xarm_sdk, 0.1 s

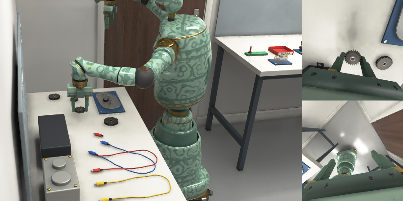R 494 -241 248, 0 0 -100, 0 -100 0, 110. L 436 526 67, 0 1 -100, -94 -35 -1, 47. Base. Camera -62 2043 948, 10 -88 -46, -99 -15 7
right.set_servo_cartesian([493.7, -241.4, 247.7, 180.0, 0.0, 0.0])
right.set_gripper_position(850)
left.set_servo_cartesian([436.2, 526.2, 66.8, -179.6, 0.5, -69.5])
left.set_gripper_position(364)
base.move(0.0, 0.0, 0.0)

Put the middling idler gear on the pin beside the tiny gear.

right.set_servo_cartesian([493.1, -241.7, 247.8, 180.0, 0.0, 0.0])
left.set_servo_cartesian([422.4, 483.9, 77.3, -179.6, 0.5, -70.0])
left.set_gripper_position(286)
base.move(-0.1, -0.2, 0.0)
